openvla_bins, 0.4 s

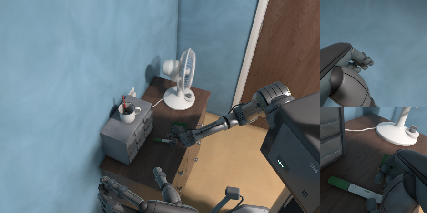R 61 199 1848, -36 56 74, 12 -76 64, 19, tips 20 30 128, 20 82 130, 8 52 88, -12 48 78, -26 46 71. L -58 157 679, -56 -47 69, 80 -6 60, 114, tips 18 13 147, 25 -124 148, 5 -124 149, -15 -125 145, -33 -123 122. Camera 1571, -1 -64 -77

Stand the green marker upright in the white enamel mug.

127 138 140 128 128 128 43 128 128 128 128 128 128 128 128 128 128 128 128 128 128 128 128 128 128 128 128 128 255 128 128 128 128 128 128 128 128 128 128 128 128 128 128 128
